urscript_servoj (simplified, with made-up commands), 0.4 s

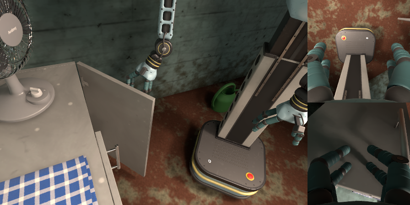R joints -13 88 -60 95 -21 -29 27, 258 -581 750, 43 -35 -84, 25 93 -26, 29, tips 19 -23 131, 19 23 131, -19 22 131, -19 -23 131. L joints -4 -7 -46 100 -8 -102 135, 282 -34 807, 0 0 -100, 0 -100 0, 112, tips 19 66 131, 19 -66 131, -19 -66 131, -19 66 131. Torso joints 775. Camera 812 -327 1321, -66 -19 -72, -36 93 9
right: servoj([-0.2245, 1.5390, -1.0550, 1.6584, -0.3677, -0.5036, 0.4775])
right: rq_move(188)
right: set_thumb([0.019, -0.023, 0.131])
right: set_index([0.019, 0.023, 0.131])
right: set_middle([-0.019, 0.022, 0.131])
right: set_ring([-0.019, -0.023, 0.131])
left: servoj([-0.0767, -0.1188, -0.8084, 1.7471, -0.1397, -1.7787, 2.3487])
left: rq_move(0)
left: set_thumb([0.019, 0.066, 0.131])
left: set_index([0.019, -0.066, 0.131])
left: set_middle([-0.019, -0.066, 0.131])
left: set_ring([-0.019, 0.066, 0.131])
set_torso([0.775])

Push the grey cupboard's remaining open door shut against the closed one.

right: servoj([-0.0167, 1.3913, -0.9936, 1.4642, 0.0049, -0.4280, 0.0130])
right: set_thumb([0.019, -0.023, 0.132])
right: set_index([0.019, 0.023, 0.132])
right: set_middle([-0.019, 0.023, 0.132])
right: set_ring([-0.019, -0.022, 0.131])
